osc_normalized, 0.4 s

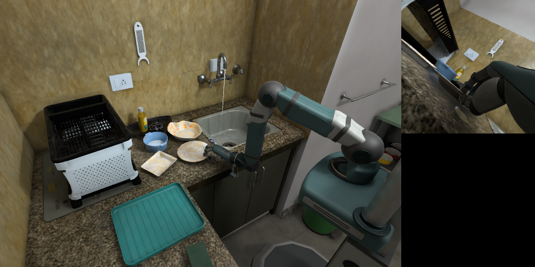R 608 187 23, 73 23 -64, 61 19 77, 0, tips 17 43 121, 23 56 123, 5 57 124. Base. Camera -20 775 762, 62 -54 -57, -65 -76 1

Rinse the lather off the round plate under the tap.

[0.000, 0.000, 0.000, 0.000, 0.000, 0.000, 1.00, 0.001, 0.008, -0.005, 0.000, 0.000, 0.000, -0.002, -0.009, -0.002, 0.000, 0.000, 0.000]
